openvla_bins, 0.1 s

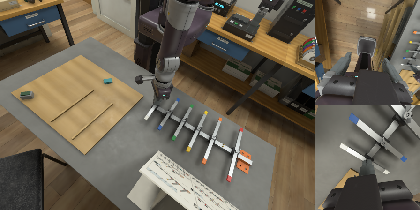R -3 -16 664, -17 56 81, 27 82 -51, 2. L 428 -359 663, -16 56 81, -55 64 -54, 94. Base. Camera 593, 16 -56 -81

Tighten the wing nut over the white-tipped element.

128 128 128 122 151 160 1 128 128 128 128 128 128 255 128 128 128
